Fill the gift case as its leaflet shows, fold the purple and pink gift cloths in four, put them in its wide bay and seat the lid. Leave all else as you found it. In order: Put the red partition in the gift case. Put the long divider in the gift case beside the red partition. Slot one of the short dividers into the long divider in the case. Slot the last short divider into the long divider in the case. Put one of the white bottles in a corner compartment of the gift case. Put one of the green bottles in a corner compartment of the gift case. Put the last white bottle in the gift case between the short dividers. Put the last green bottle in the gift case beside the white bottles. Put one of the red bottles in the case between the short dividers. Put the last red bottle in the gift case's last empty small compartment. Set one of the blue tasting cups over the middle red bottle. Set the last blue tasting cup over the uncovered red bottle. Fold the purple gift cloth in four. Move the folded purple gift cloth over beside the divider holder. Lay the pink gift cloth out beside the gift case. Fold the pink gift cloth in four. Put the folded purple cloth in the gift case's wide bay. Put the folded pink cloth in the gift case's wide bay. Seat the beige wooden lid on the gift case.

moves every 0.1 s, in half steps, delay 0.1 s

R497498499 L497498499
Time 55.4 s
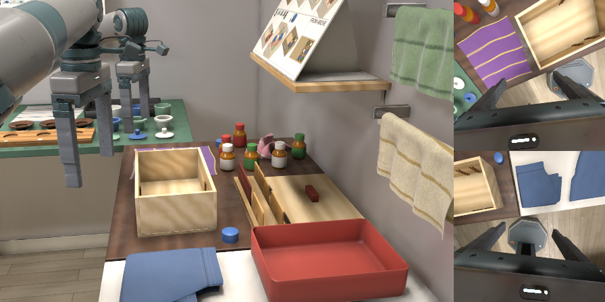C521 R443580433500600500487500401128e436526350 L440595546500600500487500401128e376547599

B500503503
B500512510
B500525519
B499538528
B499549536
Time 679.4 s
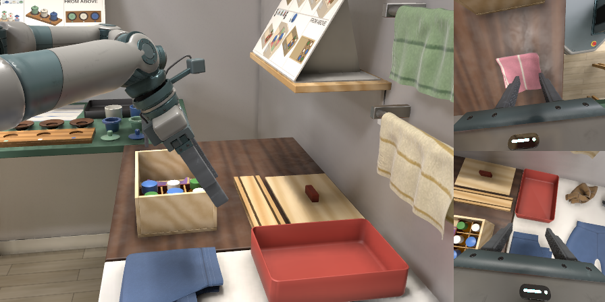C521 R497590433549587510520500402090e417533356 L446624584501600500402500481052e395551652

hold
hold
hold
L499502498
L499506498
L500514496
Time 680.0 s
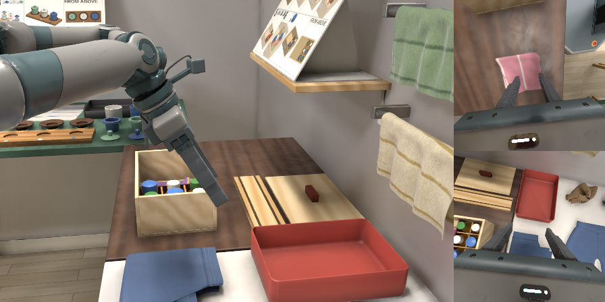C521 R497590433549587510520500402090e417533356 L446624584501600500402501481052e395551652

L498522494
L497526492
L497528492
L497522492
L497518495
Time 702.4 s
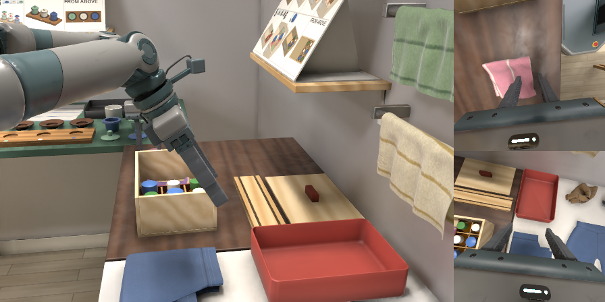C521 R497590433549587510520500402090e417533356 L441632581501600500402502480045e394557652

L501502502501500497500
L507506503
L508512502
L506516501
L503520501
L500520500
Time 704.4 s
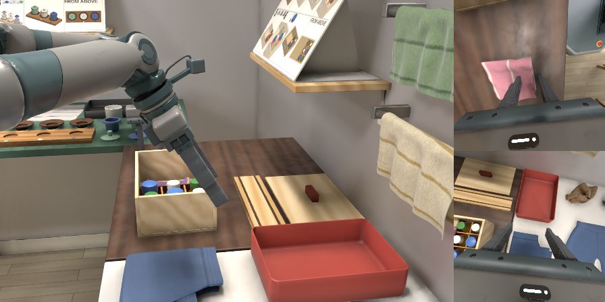C521 R497590433549587510520500402090e417533356 L442635581503600501402504480044e394559652

L498504501500500500497
hold
L501506502500500500496
L503504501
L504504502500500500496
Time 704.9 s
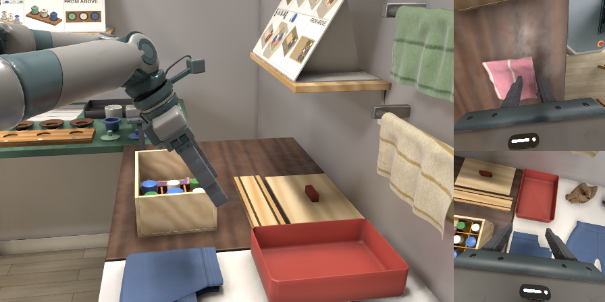C521 R497590433549587510520500402090e417533356 L442635581504600501402504480038e394559652

L504506502
L502506503500500500497
L502504503
L502504503500500500497
L504506502
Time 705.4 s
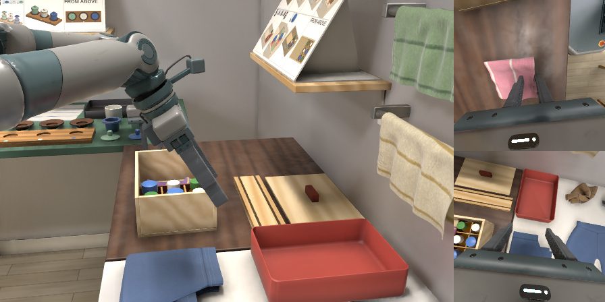C521 R497590433549587510520500402090e417533356 L444635582505600501402505480028e394559652

L504506502500500500496
hold
L501504502498500501497
L504506502
L504506502500500500496
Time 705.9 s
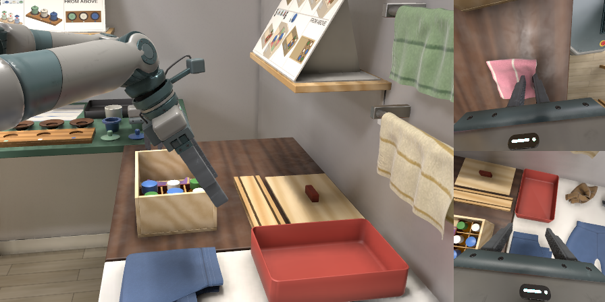C521 R497590433549587510520500402090e417533356 L444635582505600501402505481021e394559652

hold
L504504502500500500496
hold
L504506502500500500496
L504506502
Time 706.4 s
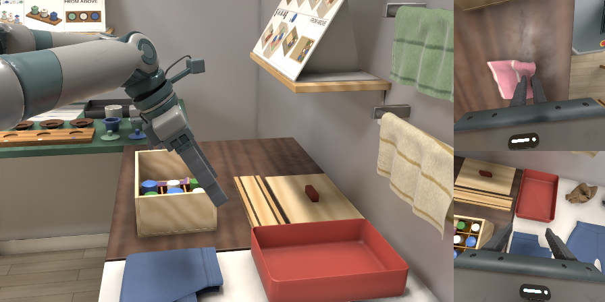C521 R497590433549587510520500402090e417533356 L445635582505600501402505481012e394559651

L504506502500500500497
L504506502
L504504502500500500497
L504504502
hold
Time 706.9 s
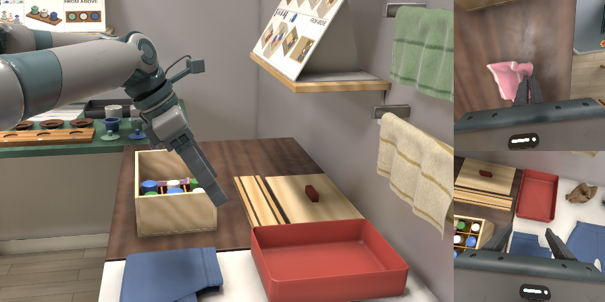C521 R497590433549587510520500402090e417533356 L446634582505600501402505481006e395559651

L502506503
hold
L499506503500498500490
hold
L498506504
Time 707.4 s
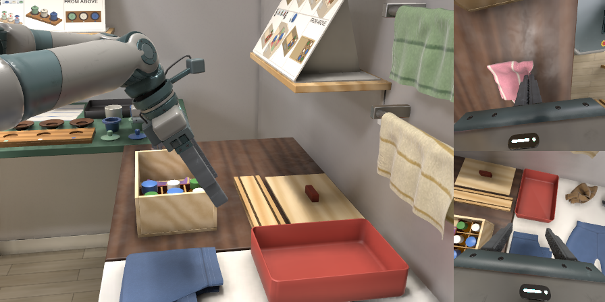C521 R497590433549587510520500402090e417533356 L447634582505600501402505481003e395559651

L497502502500500500500
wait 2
L498498501
L499494503
L499488503
L499484503
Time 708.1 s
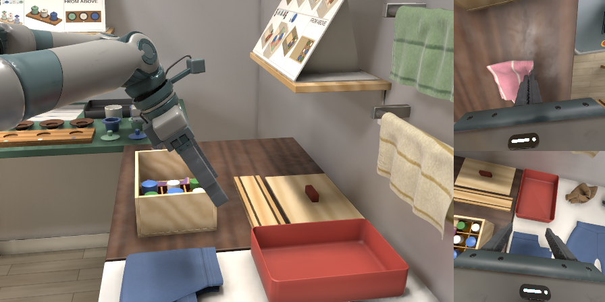C521 R497590433549587510520500402090e417533356 L447634582505600501402505480003e395559651

L499478503
L498476501499500503500
L498474501
L500474500
L503474501499500503500
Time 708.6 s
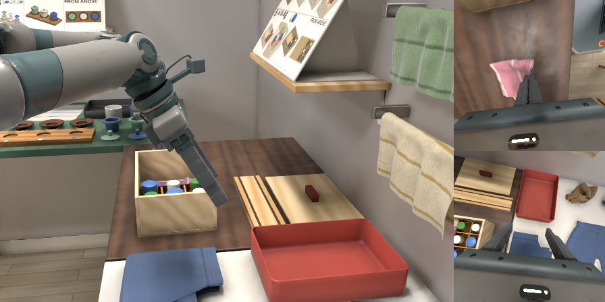C521 R497590433549587510520500402090e417533356 L447630583504600501402504480003e395557651

L506472501
L506470501499500503500
L506470501499500503500
L506470501
L506470501499500503500
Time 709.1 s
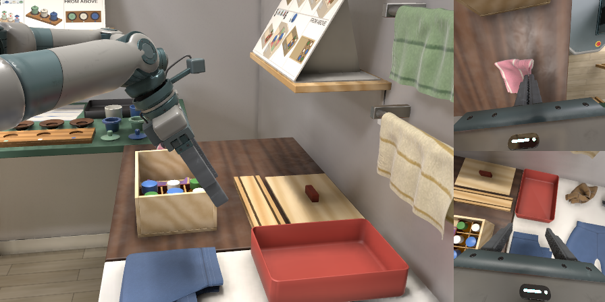C521 R497590433549587510520500402090e417533356 L449625583503600500402503480003e396554651

L506470501499500503500
L506470501
L504474502499500503500
L503480501
L500486500
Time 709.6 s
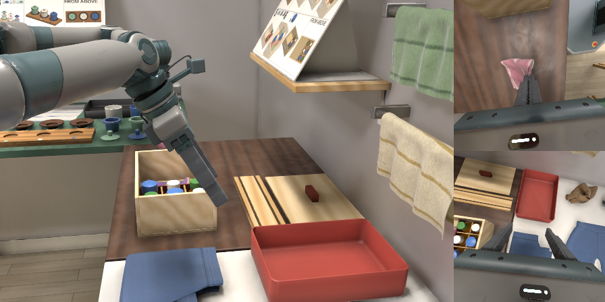C521 R497590433549587510520500402090e417533356 L450619583501600500402501480003e397552650

L500492500
hold
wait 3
L498496501
L500494500
L502486499
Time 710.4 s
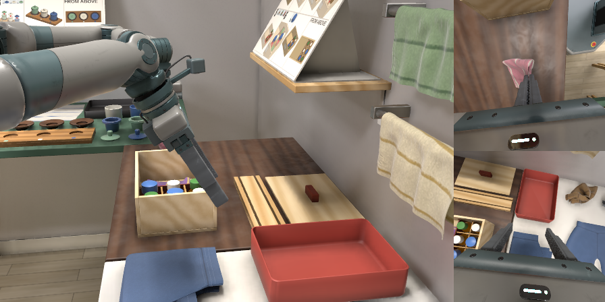C521 R497590433549587510520500402090e417533356 L450618583500600500402500480003e398551650

L504480500
L507472500
L507468500
L509462499
L511460498
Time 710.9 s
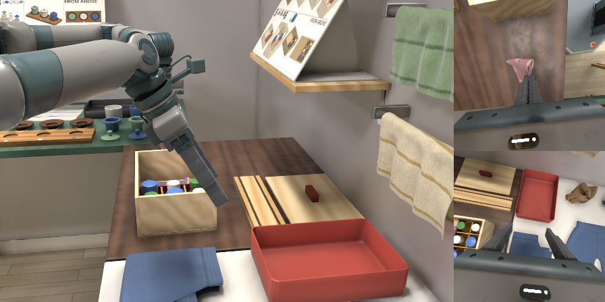C521 R497590433549587510520500402090e417533356 L452614583500600500402500480003e399549650

L511456498
L510456496501500502500
L511454495e517472489
L511452491
L510448486
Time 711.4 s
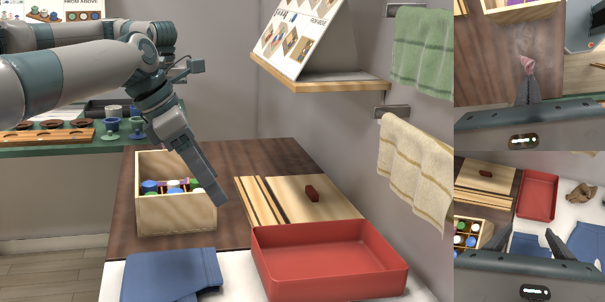C521 R497590433549587510520500402090e417533356 L454605582500600500402500480003e401545648

L508446483
L508444483
L507442481
L509442480
L508442479
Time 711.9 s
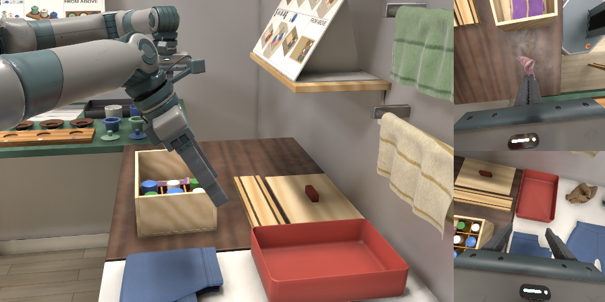C521 R497590433549587510520500402090e417533356 L456595579500600500402500480003e404539645

L508444479
L508446476
L511452472
L514460465
L516470454e535474461
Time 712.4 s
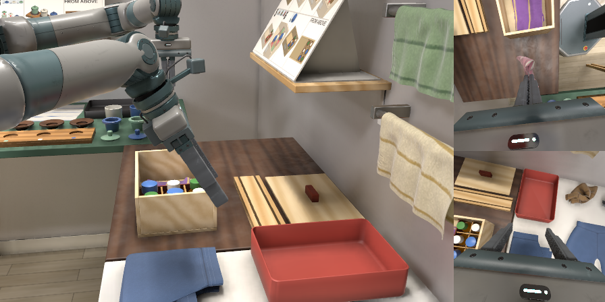C521 R497590433549587510520500402090e417533356 L459584574500600500402500480003e408533641

L518480446
L518486439
L521492435
L519494433
L521496432
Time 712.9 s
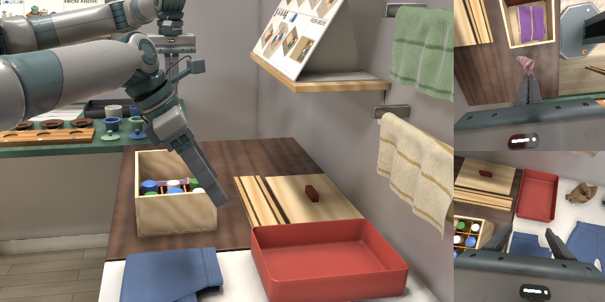C521 R497590433549587510520500402090e417533356 L463581562499600501402500480003e416529633

L521496432499500498500
L521496432
L521496432
L521496432
L521496432
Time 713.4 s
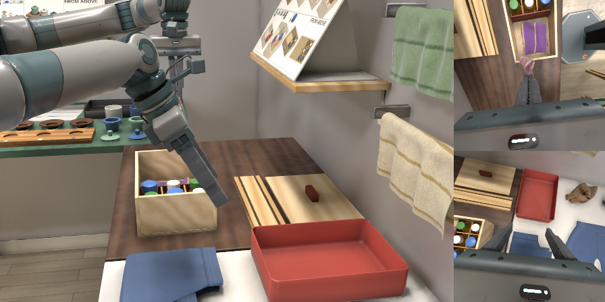C521 R497590433549587510520500402090e417533356 L467580549500600500402500480003e424528622

L521498435
L520498438
L518498442e527492445
L515498445
L514498451
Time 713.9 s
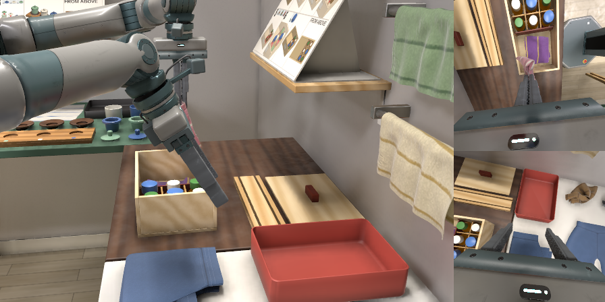C521 R497590433549587510520500402090e417533356 L472580536500600500402500480003e431528610

L511498453
L511500458
L509500459
L510500460
L508500464
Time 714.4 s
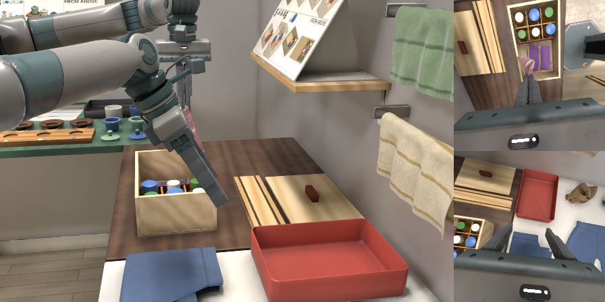C521 R497590433549587510520500402090e417533356 L474581526500600500402500480003e434527601

L507498470
L503498479
L503498486
L500498493
hold
